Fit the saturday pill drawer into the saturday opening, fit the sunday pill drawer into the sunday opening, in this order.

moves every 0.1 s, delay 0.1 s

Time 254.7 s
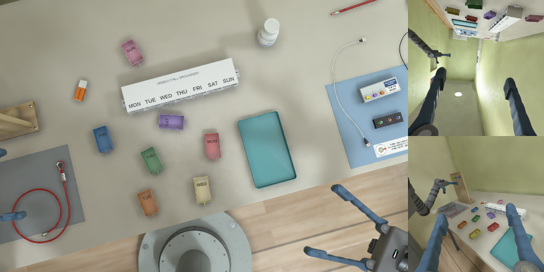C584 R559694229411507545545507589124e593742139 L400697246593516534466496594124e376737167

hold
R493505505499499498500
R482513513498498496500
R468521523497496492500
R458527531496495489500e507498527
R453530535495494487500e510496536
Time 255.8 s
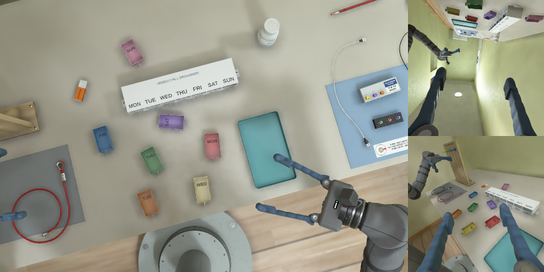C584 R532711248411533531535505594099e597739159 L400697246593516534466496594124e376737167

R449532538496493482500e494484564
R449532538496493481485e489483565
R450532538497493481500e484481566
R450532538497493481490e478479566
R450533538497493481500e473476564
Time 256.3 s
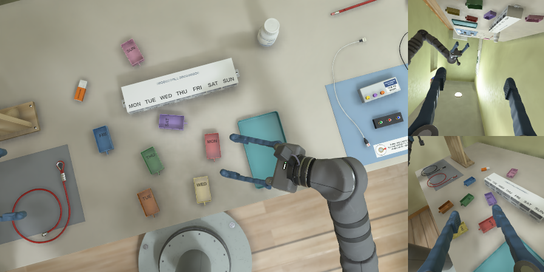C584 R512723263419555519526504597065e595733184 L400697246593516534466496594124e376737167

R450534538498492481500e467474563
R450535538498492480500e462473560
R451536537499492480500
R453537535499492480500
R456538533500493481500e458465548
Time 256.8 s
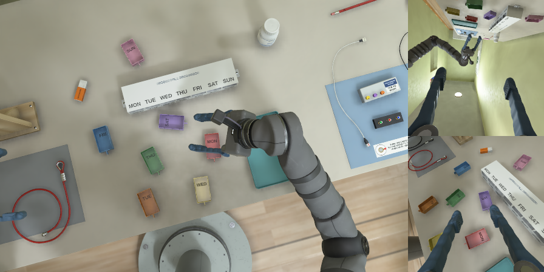C584 R493737278434575508515502599060e582723209 L400697246593516534466496594124e376737167

R463538528501494483500
R472536521501495487500
R482528513501497491500e478487516
R490517507e489493508
hold
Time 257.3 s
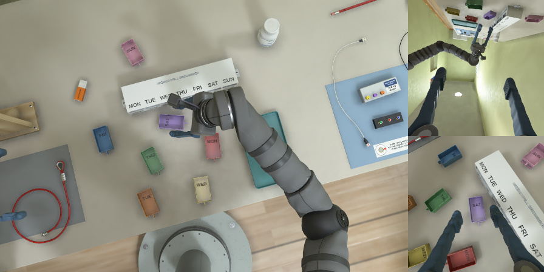C584 R480751287449586503507501600060e567713223 L400698246593516534466496594124e376737167

hold
hold
hold
R496509500
R493518500
R492525500
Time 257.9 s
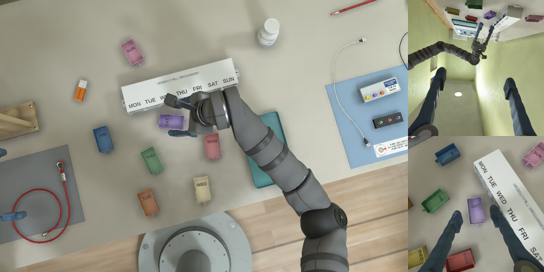C584 R479752288450587504507500600060e566712224 L400697246593516534466496594124e376737167

R494526501
R497522501
R498518500
R499512500
R500506500
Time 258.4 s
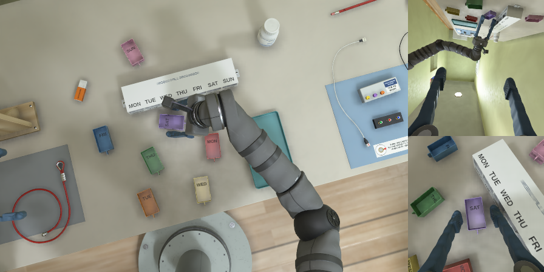C584 R477761288450587503507500600060e563715222 L400697246593516534466496594124e376737167

hold
R500500500500501500466
R500500500
hold
R500500500500500500500
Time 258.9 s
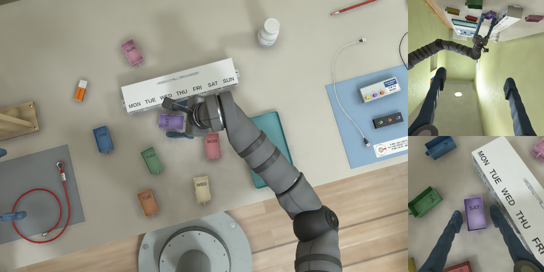C584 R477763288450587504508500600057e563716222 L400697246593516534466496594124e376737167

hold
hold
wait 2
R503484500
R507469500e509489506
R519455501e519483507
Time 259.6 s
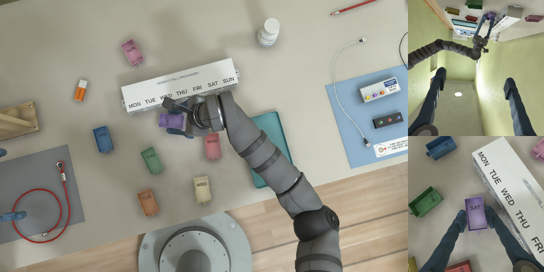C584 R477761288450587504508500600038e563716222 L400698246593516534466496594124e376737167

R531453501e527482505
R541463502500504500500
R545477503499508500500
R540491503499514500500
R532498504499519500500
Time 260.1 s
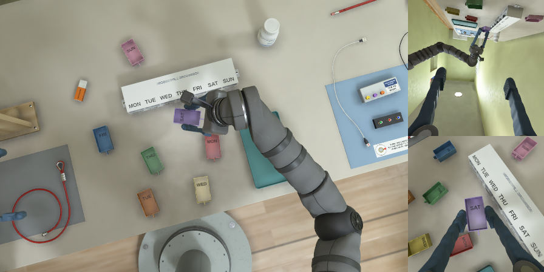C584 R491746289451587507513500599038e574711223 L400697246593515534466496594124e376737167

R524503503500523500500e524507485
R520504504500524500500e523503487
R517504504500525500500e522500489
R515505504500525500500e519499491
R514506504500525500500e517498492
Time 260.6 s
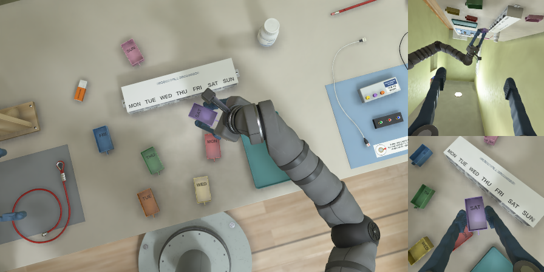C584 R500747290455587521543500590038e584712218 L400697246593515534466496594124e376737167

R513506504500525500500e515496494
R513506505500525500500e513495496
R512506505500525500500e511494498
R512507505501525500500e509493500
R511507505501524500500e507492502
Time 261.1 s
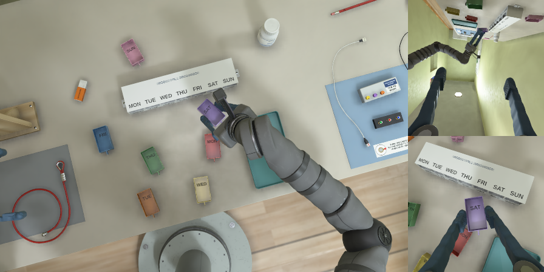C584 R505750292465587535571500570038e589711215 L400697246593516534466496594124e376737167

R510508506500524500500e504491504
R510509507500525500500e501491506
R508510508500524500500e498491508
R507510508500523500500e497486511
R505512509500519500500e496484513
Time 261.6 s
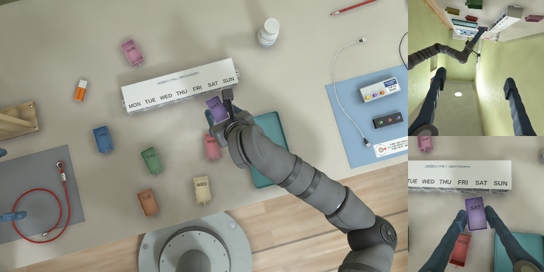C584 R509753294479587545590500543038e591708217 L400697246593516534466496594124e376737167

R503513510500515500500e495484513
R502510508500510500500e496489509
hold
hold
hold
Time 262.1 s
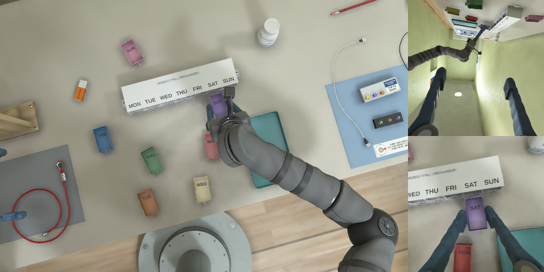C584 R510757297487587548596500527038e589703221 L400697246593516534466496594124e376737167

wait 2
R499500501
R498500502e499494504
R498500504e499490506
R498500504e498488507
R498500505e498489507
R498500505e498490506
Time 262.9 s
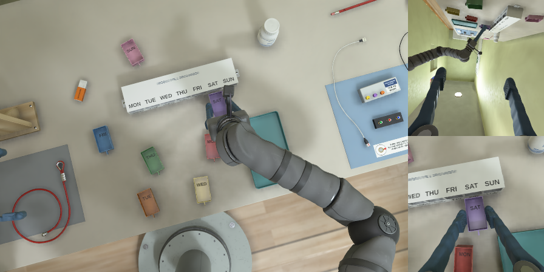C584 R510757298487587548596500527038e589700222 L400697246593516534466496594124e376737167

R498500505e498490506
R499500505e498490506
R499500505e498490505
R499500506e498490506
R499500506e497490506
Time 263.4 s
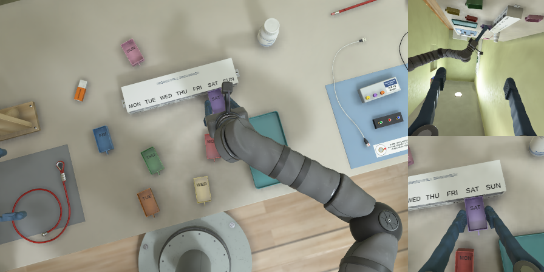C584 R509757300487587548596500527038e588696225 L400697246593516534466496594124e376737167

R498500506e497491506
R498500506e496491506
R498500506e496491506
R498500506e496490506
R498500506e496491505
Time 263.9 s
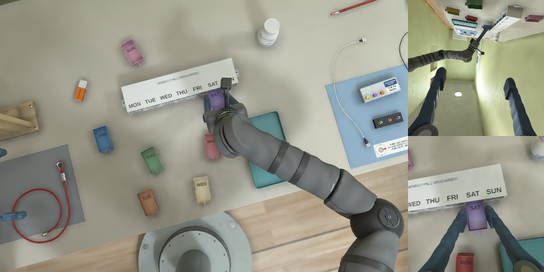C584 R508757303487587548596500527038e587693227 L400697246593516534466496594124e376737167

R498500507
R499500506
R499500505
hold
hold
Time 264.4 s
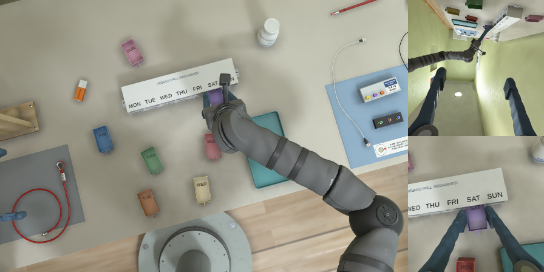C584 R508757305487587548596500527038e586690228 L400697246593516534466496594124e376737167

hold
hold
R500500500500500500510
hold
hold
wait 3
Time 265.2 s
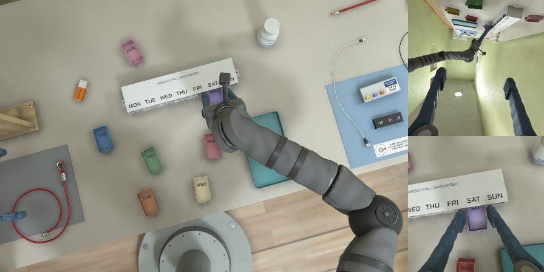C584 R507757305487587548596500527048e585690228 L400697246593516534466496594124e376737167

R502501493
R505504481502500501500
R508508470505500501500
R510511465507500502500
R508510470507500502500e524510482
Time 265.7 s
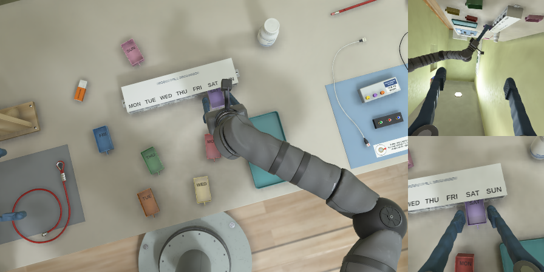C584 R509758301486586550596500527048e589691226 L400697246593516534466496594124e376737167

R505507481
hold
hold
R500501498500500500464
hold
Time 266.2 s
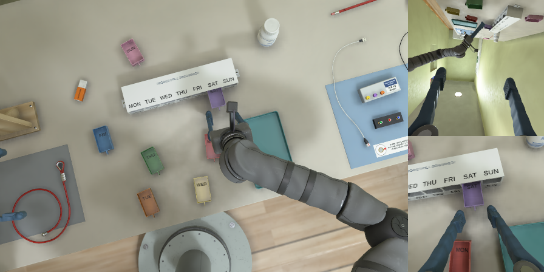C584 R511761294485582555596500527048e595694222 L400697246593515534466496594124e376737167

hold
hold
hold
hold
R499500505
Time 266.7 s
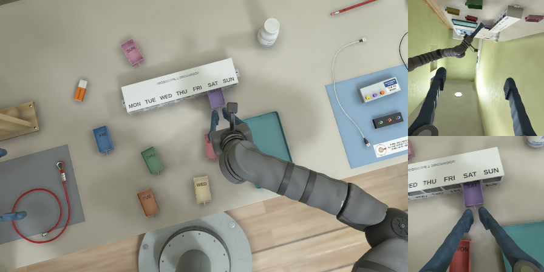C584 R511761293485582555596500527012e595694221 L400697246593516534466496594124e376737167

R497500513
R494500521
R493500526
R493500527
R493499525
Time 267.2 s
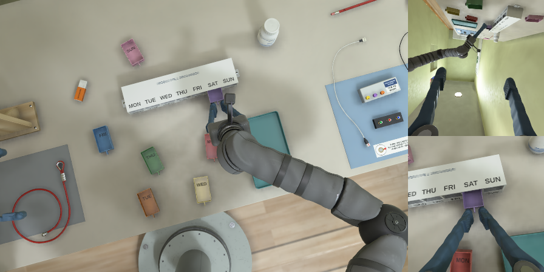C584 R509761300485582555596500527012e592694223 L400697246593516534466496594124e376737167

R494499521
R495500515
R497500511
R498500507
R499500505
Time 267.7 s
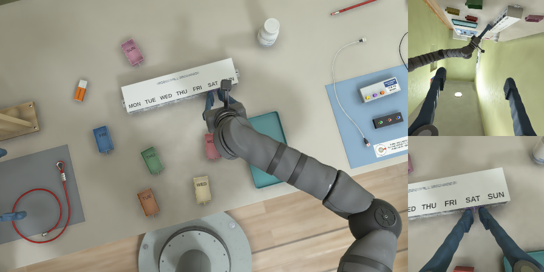C584 R507761307485582555596500527012e587694226 L400697246593516534466496594124e376737167

R499500504
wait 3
R502499494 L515507497499503504500
R506496483 L531513494497507509500
R516488472500502500500 L546521490496511515500
R527479466500505500500 L552525487495513518500e491493499
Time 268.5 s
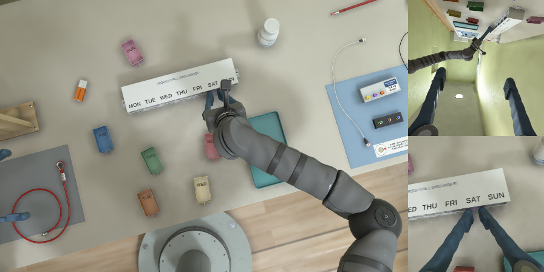C584 R507760306485582555596500527012e588694226 L404699245593519532469496595124e376737167

R540471468500508500500 L551529487495514520500e488491502
R550468472500510500500 L547530488496514521500e485488506
R557466476499512500500 L541531490497514521500e480484510
R560466480499513500528 L536531492498515522500e478481515
R562466482499513500500 L531530494499515522500
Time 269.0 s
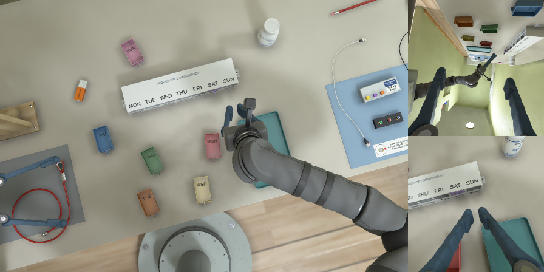C584 R522750294490582557599500517012e603688219 L423710241589545513488496599124e371733168

R563467484499513499540 L527530497500515522495
R564466485499513499540 L522529500501514521500
R564467486500513500540e535473467 L519528504502514521486
R564467487500513500537e533474465 L515527508502514521500
R564468487500513500540 L512526512503514521477
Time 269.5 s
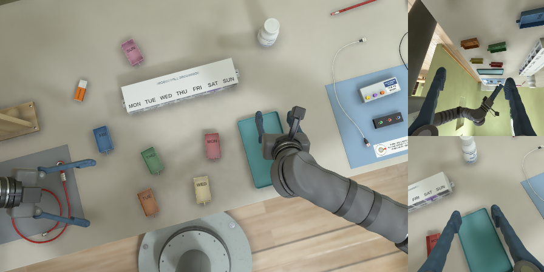C584 R547737287500582557600500499075e618678206 L434722240572569496510496599124e362724178

R563467486499512500528 L508525516504514521500
R562468485499511500500 L506524520505514521491e495471549
R561468485500510499500 L504522524506514520500
R558470485500509499500 L503521529507514520491
R550473486 L501519533508514520500
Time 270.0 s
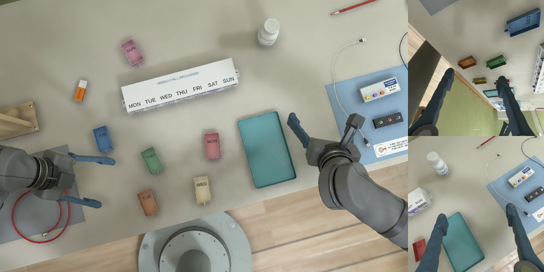C584 R572724281509582556599500483124e630670191 L438732246548587488531496595092e358711197

R541479488500504500500 L501518538509514520491
R526486492 L500516542509514520500
L500515547510514519491e518470550
R505497498 L501513552511515519500e519466548
L501512556512515518495e521464547
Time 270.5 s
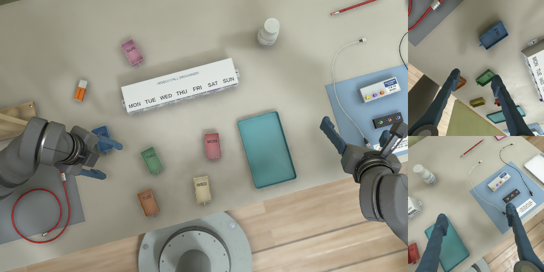C584 R587716277513582556597500478124e635666179 L439739261520598491550497587065e363701218

L502510560513515518500e524463545
L503508564513514517500e527462543
L505507568514514517500e530461541
L507506571515514516500e534461539
L509505573516514515500e537462536
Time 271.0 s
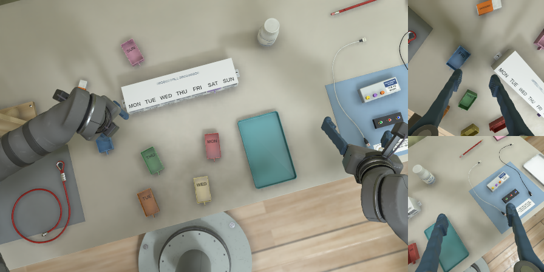C584 R587716277513582556597500477124e635666179 L440743285496600506567499574060e373687236

L510504574516514514500e539464533
L512504574516514513500e542467530
L513504574516514513500e544472527
L514505572516513511500e544478523
L514507568515512510500e543488519
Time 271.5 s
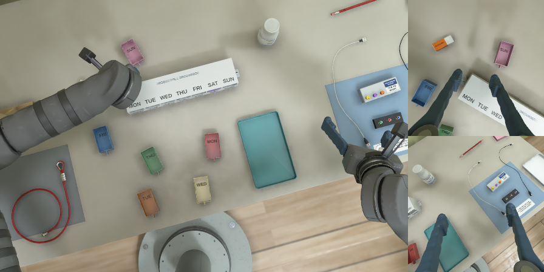C584 R587716277513582556597500477124e635666179 L444745314479594528580500560060e389672250

L512514556511509507500e536501513
L510521540
L506519523
L504514510
L502507502501501499500
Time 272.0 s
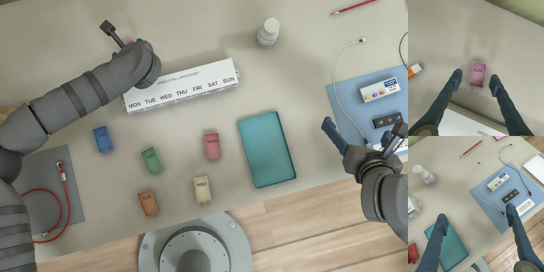C584 R587716277513582556597500477124e635666179 L448750336474587542586501551060e404671255

hold
hold
hold
L501501500
L501502500
L499510503
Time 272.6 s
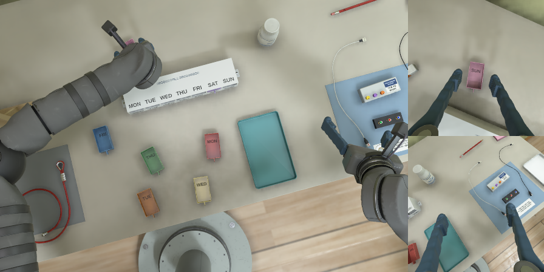C584 R587716277513582556597500478124e635666179 L448752336475587543586500550060e404673255

L497518506
L497525506e508510501
L498526505e509507501
L499522502
L499517501
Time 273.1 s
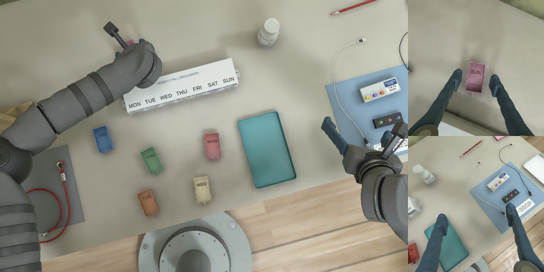C584 R587716277513582556597500477124e635666179 L448758338475587543586500550060e406676255

L499511500
L500506500
hold
L500501500500500500466
hold
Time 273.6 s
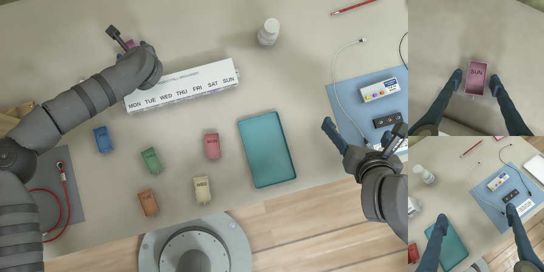C584 R587716277513582556597500478124e635666179 L447763338475587543586500550060e408677255

hold
hold
hold
hold
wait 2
L502484499
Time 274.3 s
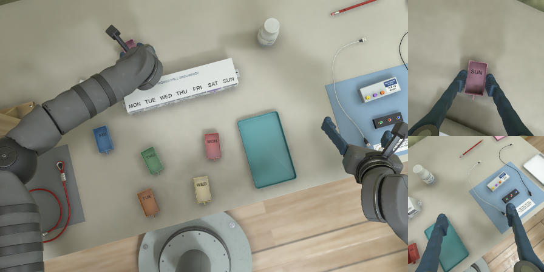C584 R587716277513582556597500478124e635666179 L447763338475587543586500550038e408677255

L504467498
L510450495
L516443490
L526444484500501500500
L535448479500502500500
